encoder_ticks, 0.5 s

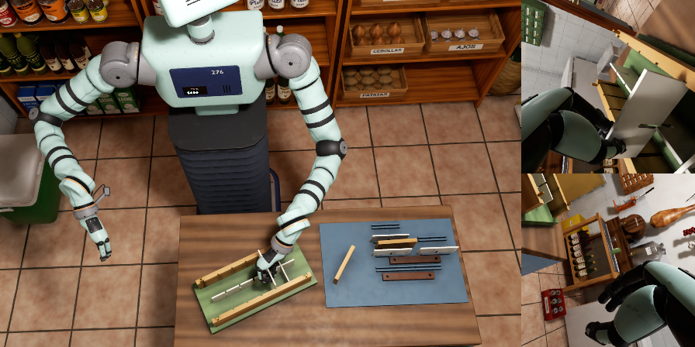R joints 11 62 -15 118 57 -57 17, 475 -321 202, 39 -16 -91, 79 56 24, 24, tips 13 21 105, 18 57 105, 3 57 105. L joints 31 27 -24 90 62 -70 -20, 547 147 122, 37 13 -92, -46 89 -6, 0, tips 13 -32 105, 18 -43 106, 3 -46 105. Torso joints 400. Base. Camera 910 164 1487, -45 -2 -89, 4 100 -4
2177,2748,1875,3386,2694,1401,2243,24,13,21,105,18,57,105,3,57,105,2396,2353,1777,3074,2749,1248,1825,0,13,-32,105,18,-43,106,3,-46,105,400,0,0,2048

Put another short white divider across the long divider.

2177,2748,1875,3386,2694,1401,2243,24,12,20,105,18,57,105,4,57,105,2389,2341,1764,3040,2722,1284,1797,0,15,-42,101,17,-36,103,3,-44,105,400,0,0,2048
